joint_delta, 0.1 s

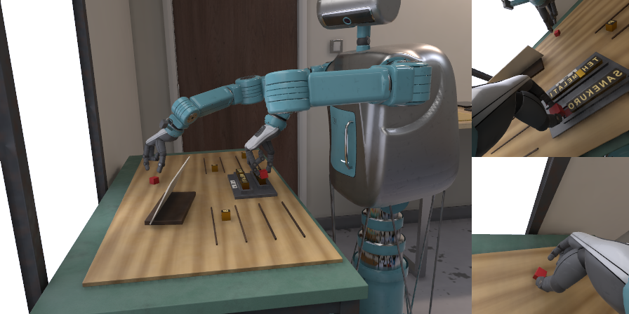R joints 92 14 -95 53 50 -69 101, 722 -157 63, 18 18 -97, 70 -71 0, 27, tips 15 17 124, 15 76 125, 6 44 74. L joints 99 14 -100 122 60 -94 115, 387 7 74, -16 0 -99, -98 -8 16, 9, tips 16 -29 124, 16 -61 125, 7 -45 62. Torso joints 270. Base. Camera 587 1141 401, -10 -97 -24, -99 12 -4

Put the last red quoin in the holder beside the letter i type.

R499499499499498502501499t500500500i500500500m500500500 L495497501498497506499491t501489497i502511496m500500500 B500500500
